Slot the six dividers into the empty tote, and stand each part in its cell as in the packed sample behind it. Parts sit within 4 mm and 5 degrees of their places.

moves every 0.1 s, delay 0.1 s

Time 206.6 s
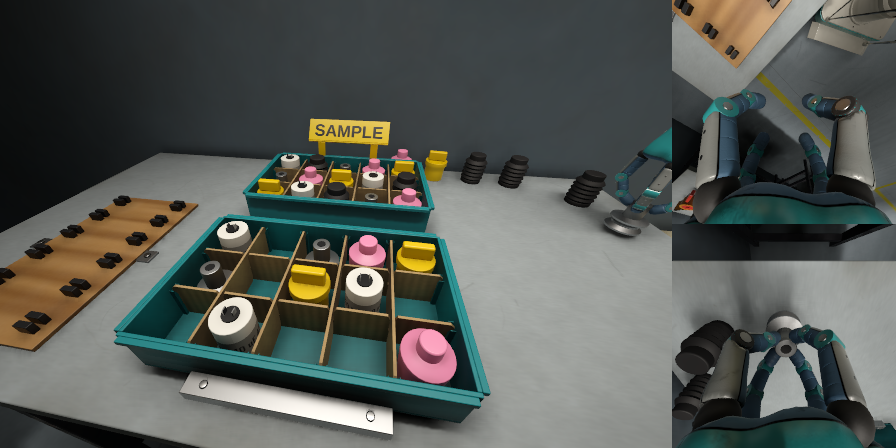C536 R629552341500600500419500441017t500486622i517500623m500517623r486500622e636455284 L386522264500600500599500489056t500535623i535500623m500466623r465500623e363456196 E477537

R463467495t500518489i472500481m500472481r524500484
R447474492t500520487i469500478m500469478r527500481
R439484489t500522485i467500474m500467474r530500478
R436490487t500523484i465500473m500465473r531500477
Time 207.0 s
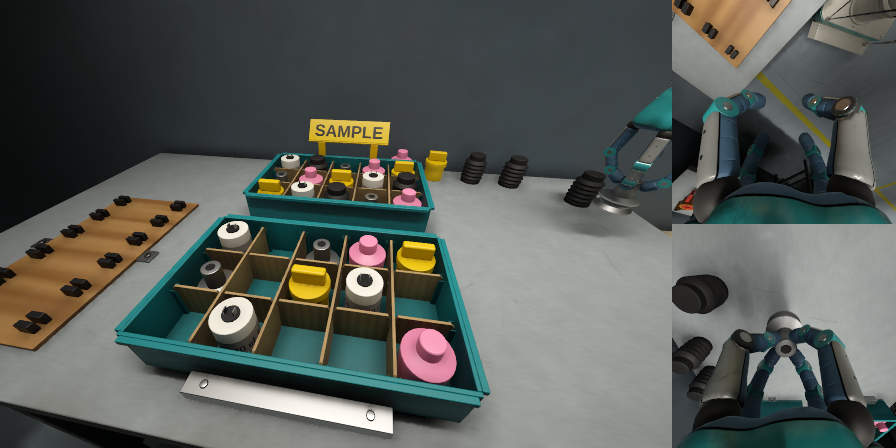C536 R609542337500600500419500441017t500486622i517500622m500517622r486500621e636451282 L386522264500600500599500489056t500535623i535500623m500466623r465500623e363456197 E477537

R435492485
R435493483500501500500
R436494482
R437495479
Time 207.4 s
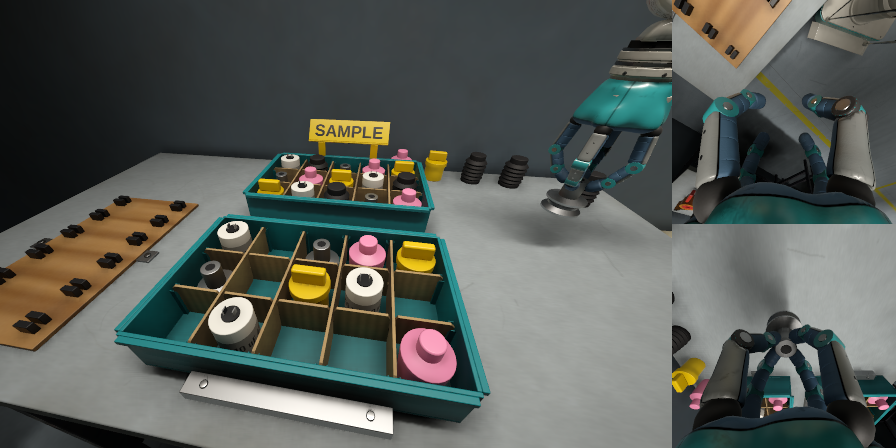C536 R581540330500600500419500441017t500486622i517500622m500517622r486500621e632455290 L386522264500600500599500489056t500535623i535500623m500466623r465500623e363456196 E477537

R437494477
R438494475
R439494473e469519536
R441495470e462516537
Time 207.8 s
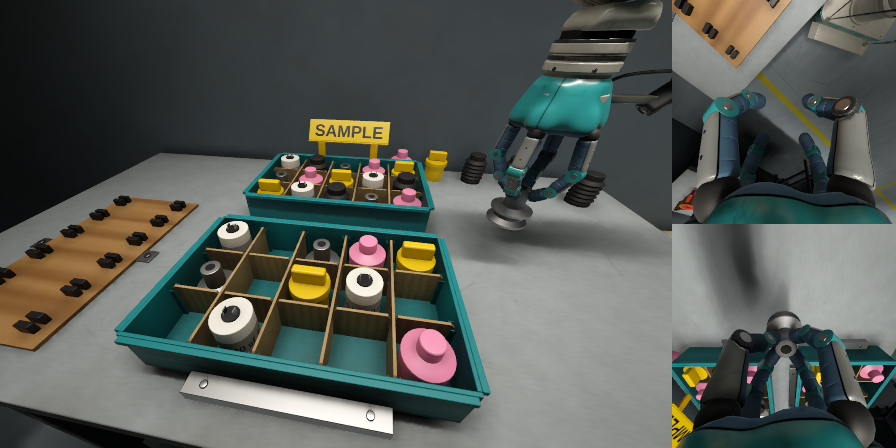C536 R554538319500600500419500441017t500486622i517500622m500517622r486500621e621464305 L386521264500600500599500489056t500535623i535500623m500466623r465500623e363456196 E477537

R442495466
R444494463
R446494461
R448494458500500501500
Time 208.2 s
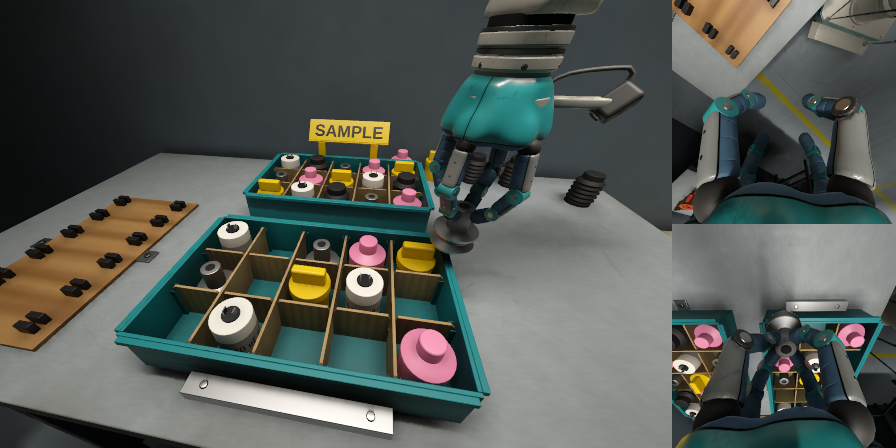C536 R530536304500600500419500441017t500486622i517500622m500517622r486500621e599472319 L386522264500600500599500489056t500535623i535500623m500466623r465500623e363456196 E477537

R451495457i465500472m501465472r530500478
R457497459
R464499462
R473502469
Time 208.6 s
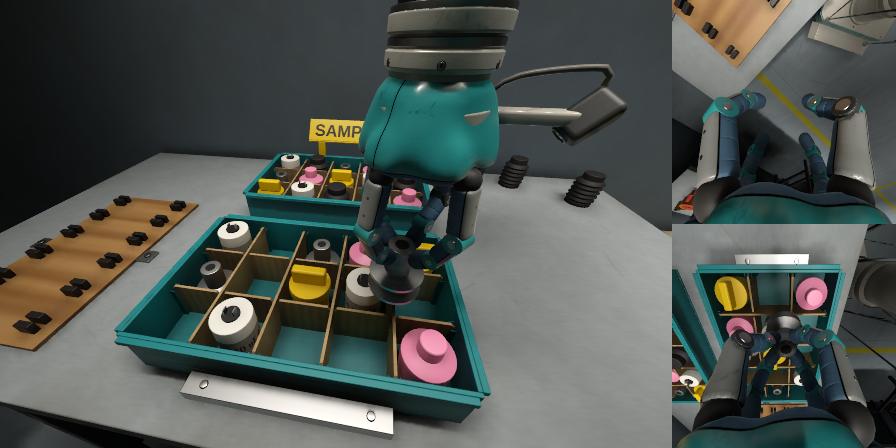C536 R511535287500600500419500441017t500486622i517500622m500517622r486500621e572479325 L386522264500600500599500489056t500535623i535500623m500466623r465500623e363456196 E477537

R481504478
R490504487
R497503494
R500502498
